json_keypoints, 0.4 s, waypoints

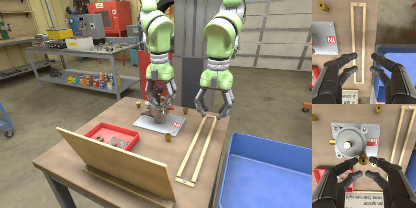R 463 38 956, 0 0 -100, -6 100 0, 25, tips 18 -21 146, 18 20 147, -18 10 143, -18 -11 143. L 450 222 946, 0 0 -100, 0 100 0, 32, tips 18 24 147, 18 -24 146, -18 -23 146, -18 24 147. Base. Camera 973 296 1251, -77 -42 -47, -45 89 -5
{"right": {"points": [463.4, 38.9, 1075.6, 464.9, 16.1, 955.7, 462.1, 60.6, 955.5], "thumb": [17.9, -20.6, 145.9], "index": [18.4, 20.0, 146.8], "middle": [-18.4, 10.2, 143.3], "ring": [-18.4, -11.4, 143.4]}, "left": {"points": [449.4, 222.1, 1065.7, 449.6, 247.8, 945.6, 449.8, 195.5, 945.8], "thumb": [18.3, 24.5, 146.9], "index": [18.4, -23.8, 146.3], "middle": [-18.4, -23.5, 146.3], "ring": [-18.4, 23.8, 146.6]}, "base": [0.0, 0.0, 0.000]}

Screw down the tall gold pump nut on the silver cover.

{"right": {"points": [454.5, 52.3, 1076.2, 473.6, 41.1, 956.2, 435.9, 64.4, 956.2], "thumb": [17.9, -20.5, 147.1], "index": [18.4, 19.5, 146.7], "middle": [-18.4, 19.2, 146.3], "ring": [-18.4, -20.4, 146.7]}, "left": {"points": [449.2, 222.1, 1065.7, 449.5, 247.8, 945.7, 449.7, 195.7, 945.8], "thumb": [18.3, 24.6, 146.7], "index": [18.4, -24.1, 146.3], "middle": [-18.4, -23.8, 146.4], "ring": [-18.4, 24.5, 146.3]}}
